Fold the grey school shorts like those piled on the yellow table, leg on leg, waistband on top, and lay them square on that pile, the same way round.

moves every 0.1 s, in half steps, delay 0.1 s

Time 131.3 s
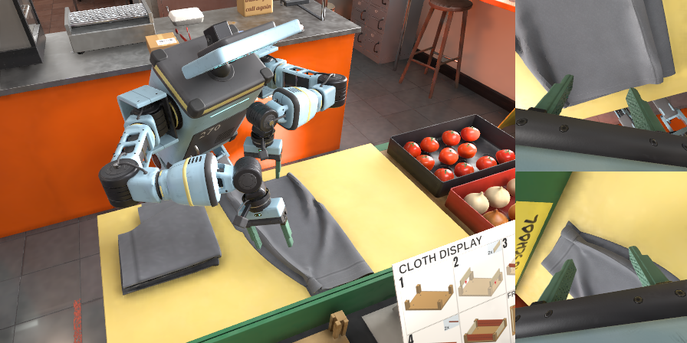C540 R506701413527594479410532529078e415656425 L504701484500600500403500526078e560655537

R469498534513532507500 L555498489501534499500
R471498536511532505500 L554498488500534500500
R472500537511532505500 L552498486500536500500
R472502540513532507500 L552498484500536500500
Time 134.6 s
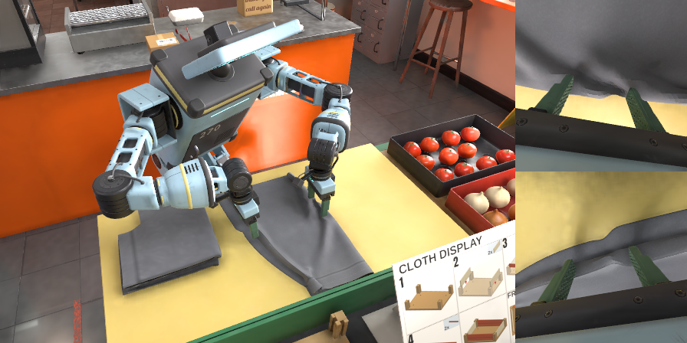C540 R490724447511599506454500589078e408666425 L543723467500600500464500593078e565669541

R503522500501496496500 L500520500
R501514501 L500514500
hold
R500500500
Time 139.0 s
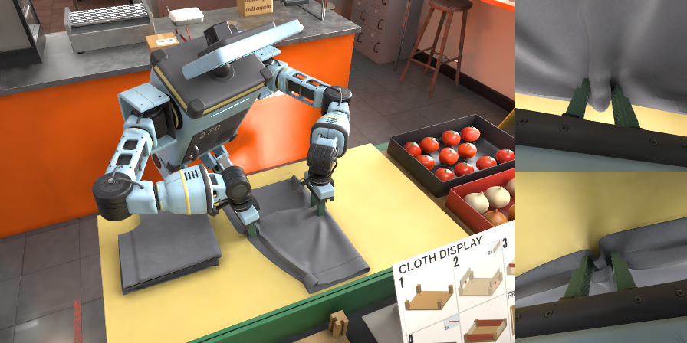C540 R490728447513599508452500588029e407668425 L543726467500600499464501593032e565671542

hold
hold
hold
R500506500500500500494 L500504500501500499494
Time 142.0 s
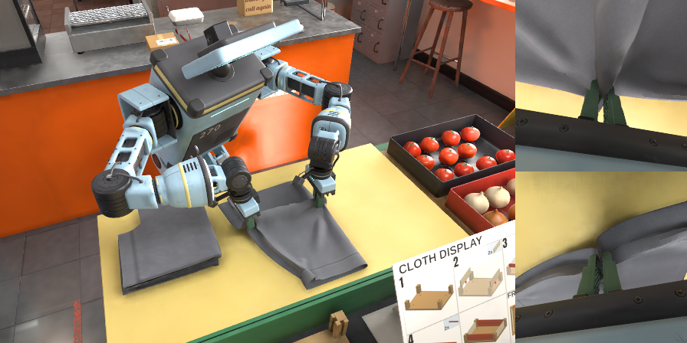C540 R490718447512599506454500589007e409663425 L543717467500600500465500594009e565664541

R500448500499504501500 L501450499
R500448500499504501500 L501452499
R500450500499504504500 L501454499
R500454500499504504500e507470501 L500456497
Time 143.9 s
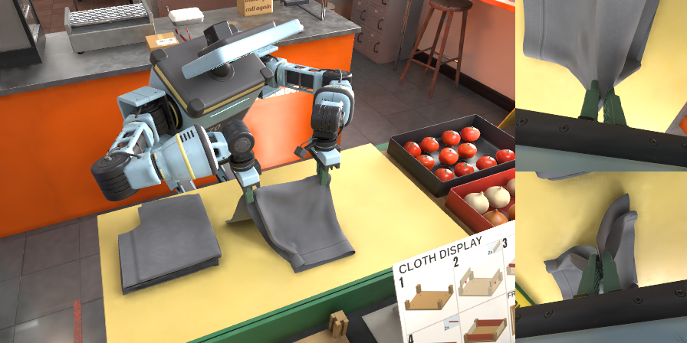C540 R491691447508600502464501593007e413650426 L545691465500600494469505595009e563653541

R504460496496512501500e506484503 L507460482487510499500e500476506
R506458494496514501500e511476505 L508458480486512497500
R507458496496514501500e514468508 L508458477484512499500
R510456496494514500500e517470508 L510456476483512500500
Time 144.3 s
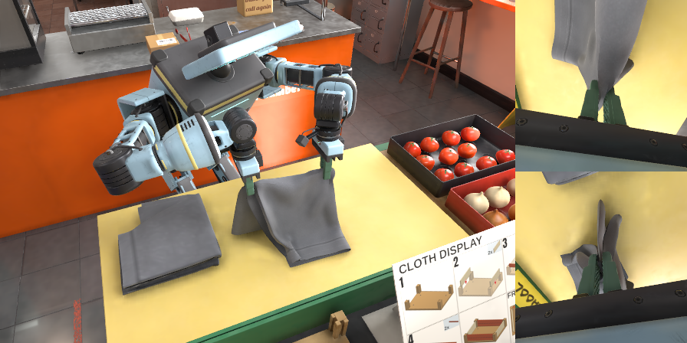C540 R492683446507600498473504596007e416644427 L546683460501599484476515596008e563648542

R510458496493514502500e518478507 L511458474482512499500
R510458493494514503500e519472510 L512456470482512499500
R511458494494516503500e523472511 L514458469482514499500
R511460494494516500500e521478510 L512462467482514496500
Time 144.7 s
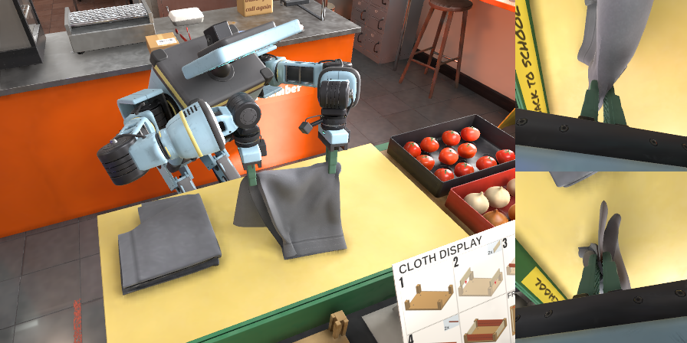C540 R494674444504600493483508598007e420639429 L549673454499596472485528595008e562645542

R513462493494516500500e517474511 L514462466480514497500
R511464491493516502500 L515464464482514499500
R514466491493516502500 L516466463482514499500
R514470491493516502500 L516470463482514499500
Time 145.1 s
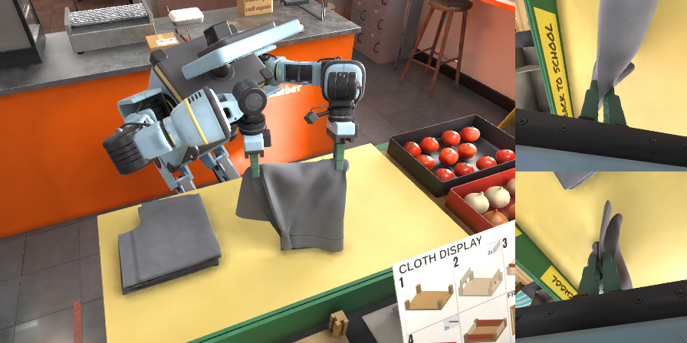C540 R497665443502599488495512599007e425633432 L552665447497591459495541591008e561644540

R514472491494514500500 L516474463483514497500
R514476494496514501500 L515478464483512497500
R513478493496514501500 L514478463483510497500
R514482494494512500500 L515482464484510499500
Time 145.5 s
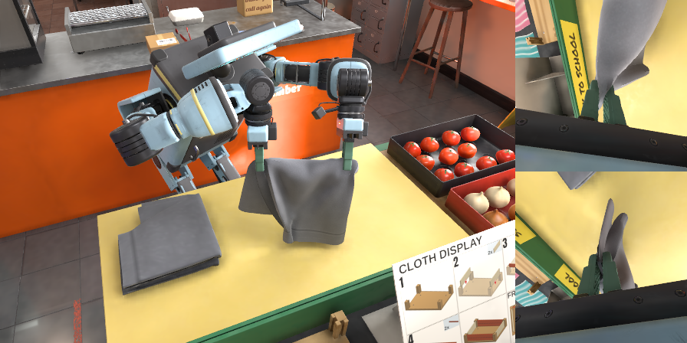C540 R500660441500599484506516599007e429630434 L556660439493585448505552585008e558643538

R513484493494512500500 L515484467484512499500
R511486494496512501500 L512486470487510499500
R511488494496510501500 L511488472487508499500
R510492496496508501500 L509488473490508499500
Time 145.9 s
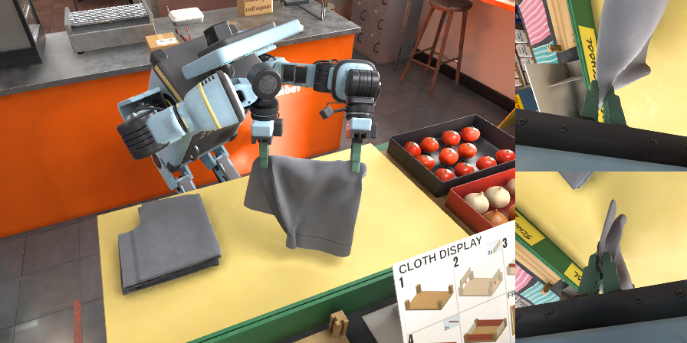C540 R503657440497598481515519597007e433627437 L559657432490580441511560579008e554643534

R507492496497508500500 L511492477490506499500
hold
R501498499 L503500497
hold
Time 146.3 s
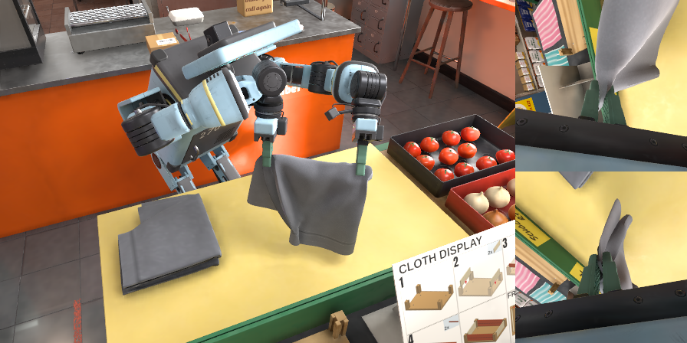C540 R504655439496598480519521596007e434627437 L560655428488576437514564575008e551643532

hold
hold
L500498500
hold
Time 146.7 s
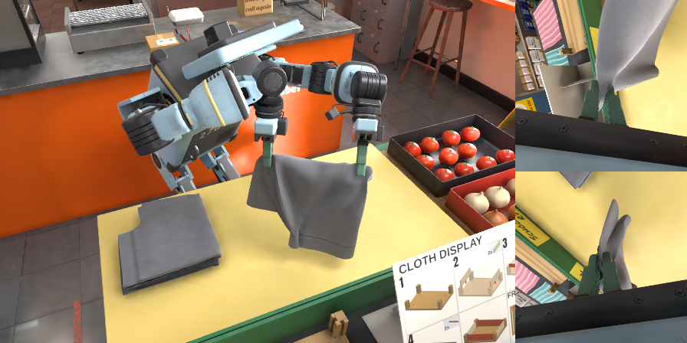C540 R504655439496598480519521596007e434627437 L560656428488577437514564575008e551643532

hold
hold
hold
hold
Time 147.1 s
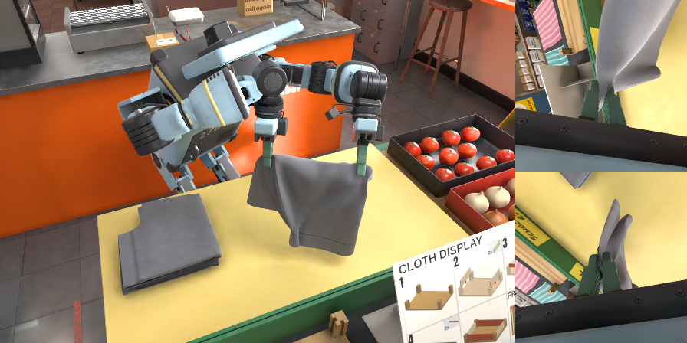C540 R504656439496598480519521596007e434627437 L560655428488577437514564575008e551643532

hold
hold
hold
hold
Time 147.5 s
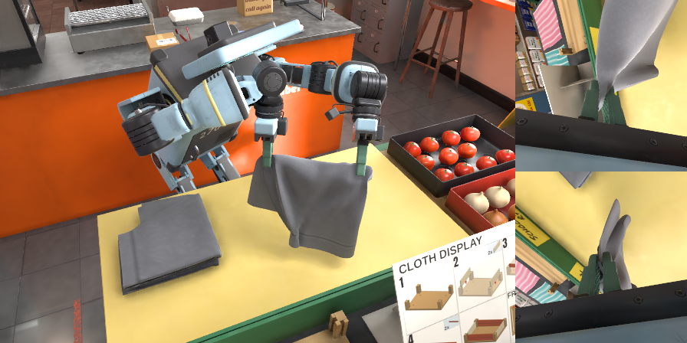C540 R504656439496598480519521596007e434627437 L560655428488577437514564575008e551643532

hold
hold
hold
hold
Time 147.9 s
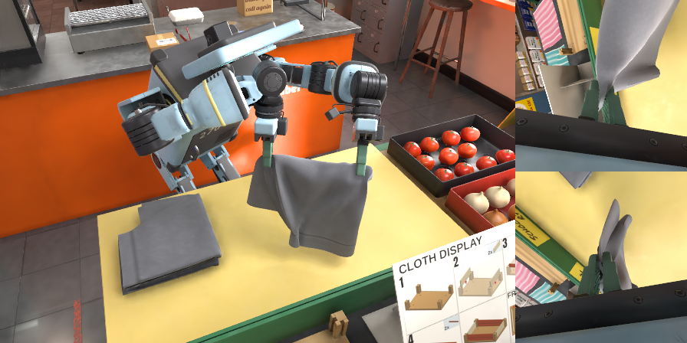C540 R504656439496598480519521596007e434627437 L560655428488577437514564575008e551643532

hold
hold
hold
hold
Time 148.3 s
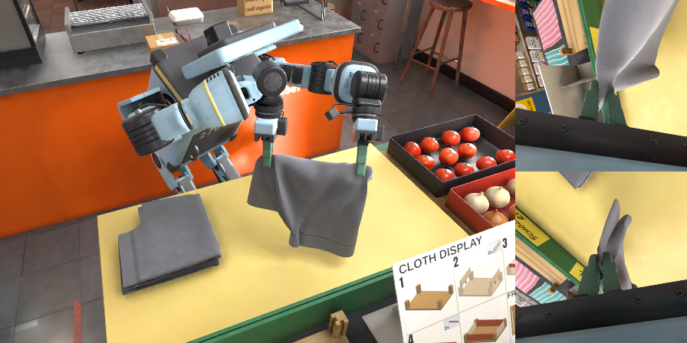C540 R504656439496598480519521596007e434627437 L560655428488577437514564575008e551643532

hold
hold
hold
hold
hold
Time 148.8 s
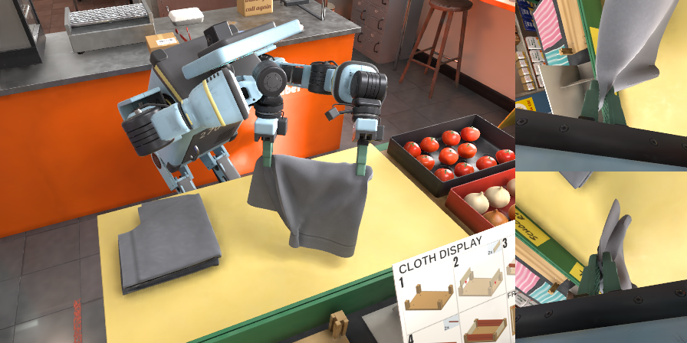C540 R504656439496598480519521596007e434627437 L560655428488577437514564575008e551643532

hold
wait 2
B500501498
B500501491
B500502482
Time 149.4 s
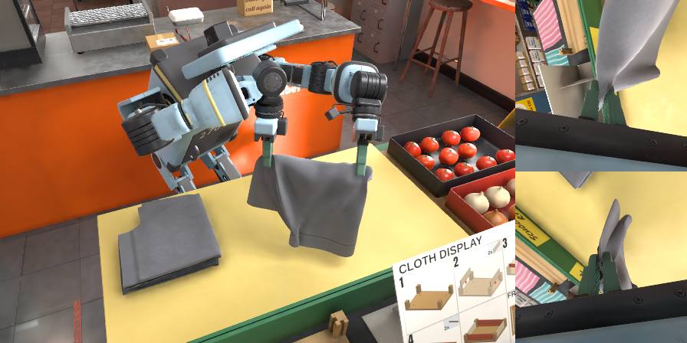C540 R504656438496598480519521596007e433627438 L560655427488577437514564575008e551643531

B500503472
B500505463
B500506454
B500506447
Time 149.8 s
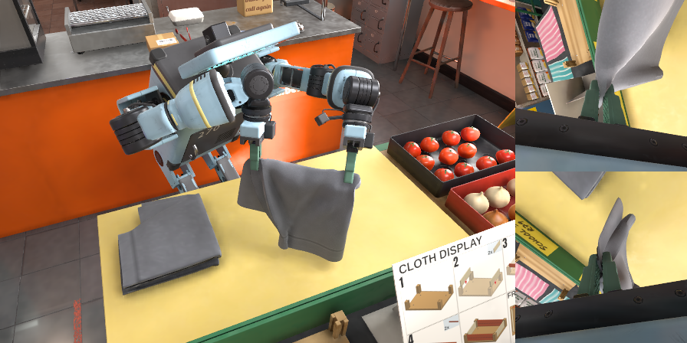C540 R493656434494598480528521594006e421627441 L547656418482577438521564574008e548643521

B500507440
B500508434
B500509429
B500509424
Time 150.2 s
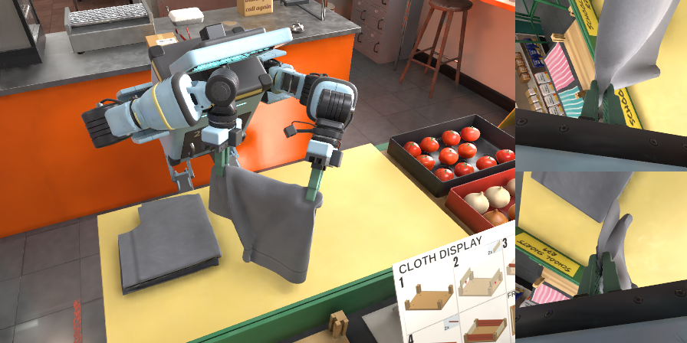C540 R469656429491598482545521587006e399627450 L520656403470577443535564568008e539643503

B500509422
B500510421
B500510420
B500510419
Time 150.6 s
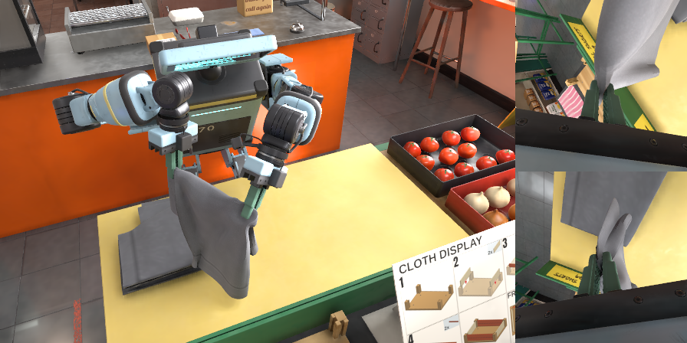C540 R439656430487598484565520573006e375627467 L482656392458577452550564558008e525643485

B500509422
B500509425
B500508429
B500508435
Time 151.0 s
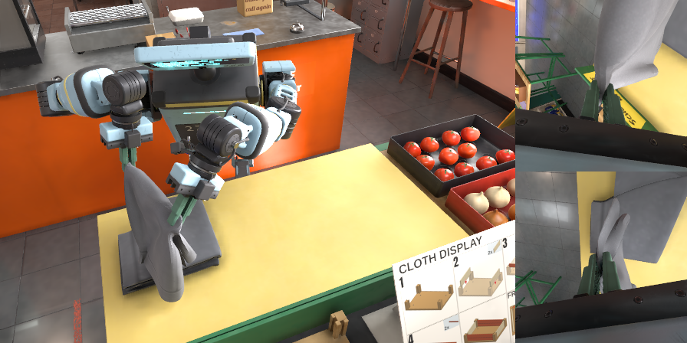C540 R410656437484598488580520556006e357627488 L443656391448577463562564545008e507643471

B500507440
B500506447
B500505456
B499505465
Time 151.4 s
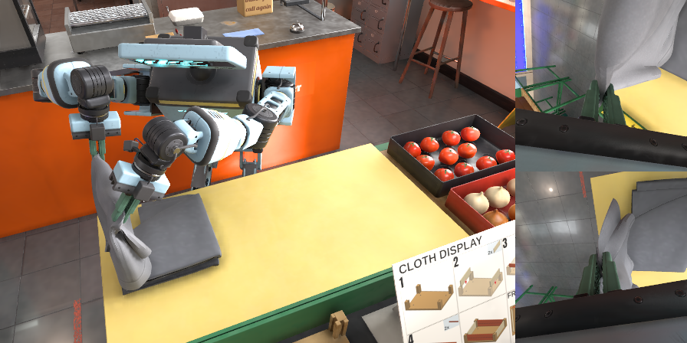C540 R391656447482598491589521541006e347627505 L415655396442577472569564533008e492643464

B499504473
R502498502500500502500 B500502482
hold
hold
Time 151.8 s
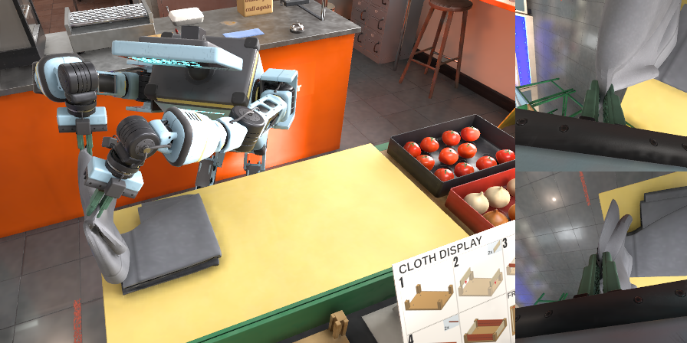C540 R383655452480598492591521535006e345627511 L404655399440576477571564528008e487643462

hold
hold
hold
hold
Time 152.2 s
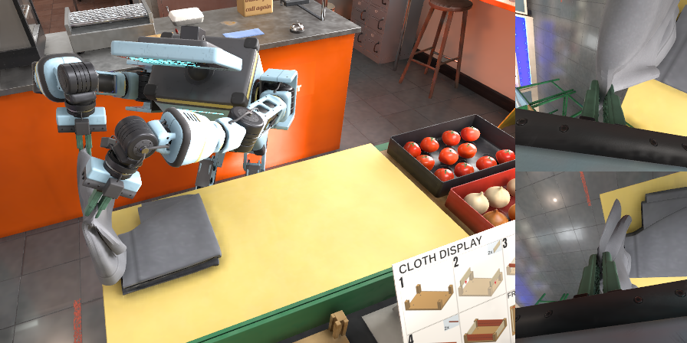C540 R383655452480598492591521535006e345627511 L404655399440576477571564528008e487643462

L500500500
hold
hold
hold
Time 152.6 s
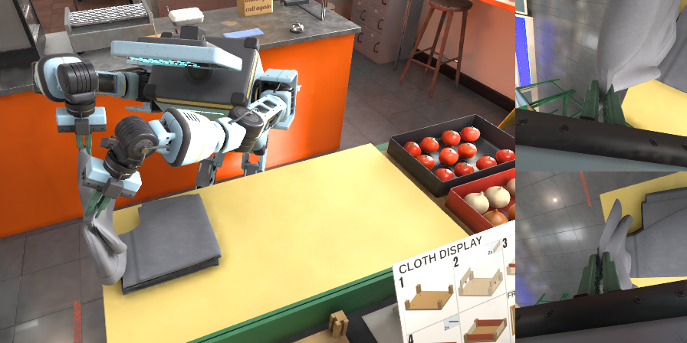C540 R383655452480598492591521535006e345627511 L404656399440576477571564528008e487643462

hold
hold
hold
hold
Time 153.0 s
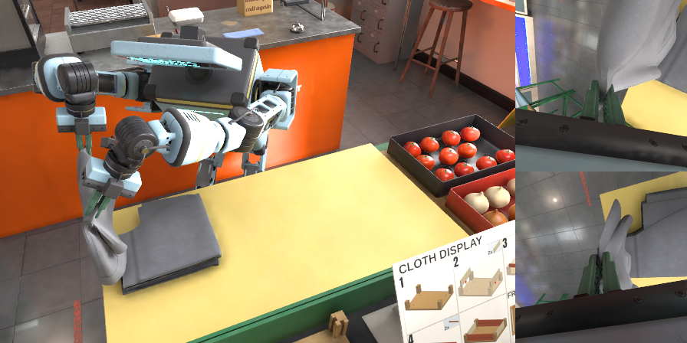C540 R383655452480598492591521535006e345627511 L404656399440576477571564528008e487643462

hold
hold
hold
hold
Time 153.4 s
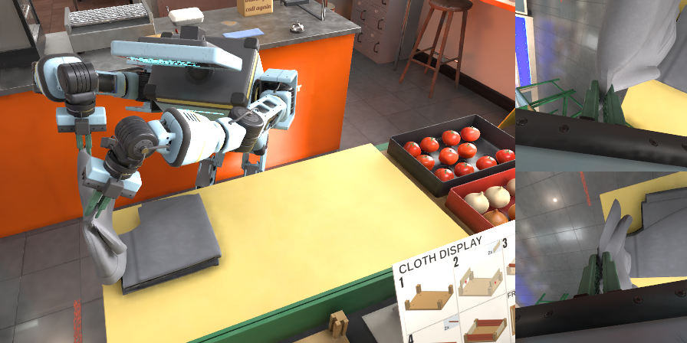C540 R383655452480598492591521535006e345627511 L404656399440576477571564528008e487643462

hold
hold
hold
hold
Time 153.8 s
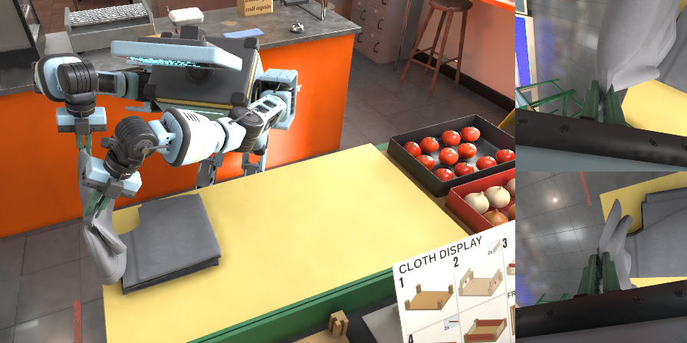C540 R383655452480598492591521535006e345627511 L404656399440576477571564528008e487643462

hold
hold
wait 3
R493500498500500502500 L493498498497500505500
R484498494499500502500e498490509 L488498493496500509500
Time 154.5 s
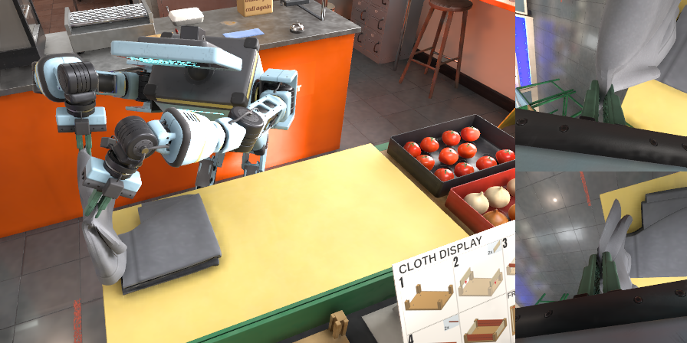C540 R383655452480598493591521535006e345627511 L403655399439575476570566528008e488644462

R479500491497500505500e497488511 L483500490495500512500
R480500493497500505500e498488509 L481502488495500512500
R482506492499500504500e497496505 L483506488495500512500
R482510492497500505500 L483512490496500509500
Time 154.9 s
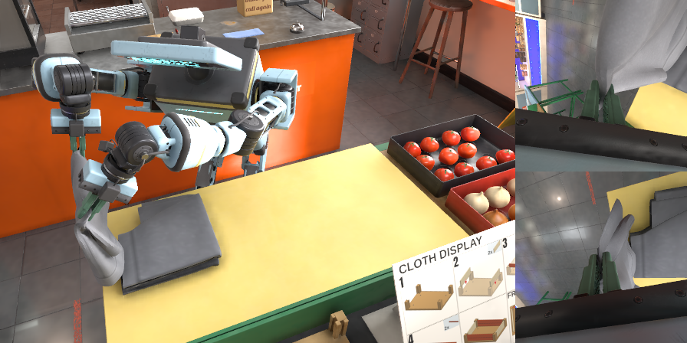C540 R379656450477597491590525535006e344625513 L399656396433569474565572525008e488646461

R485518491498500507500 L485518491498500507500
R490524494500500506500 L490524494497502505500
R499528496499500504500 L499528496
R506528499497500505500 L508528500500500498500
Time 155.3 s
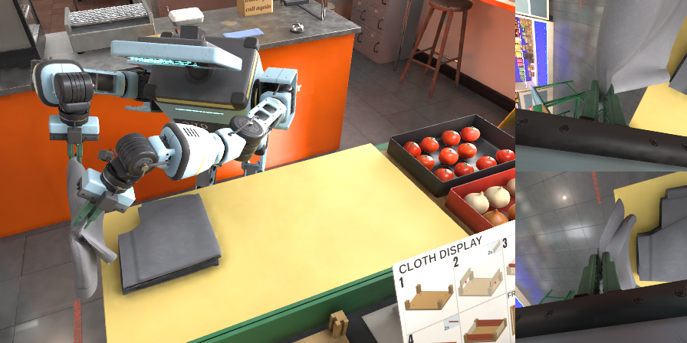C540 R376661448473596490589529535006e343627512 L397661395431567473562575524008e488651460

R513526503497500505500 L515526502501500496500
R518522508499500504500 L520520505501500496500
R525518508499500504500 L525518508501500498500
R527516508499500504500 L527518508503500497500
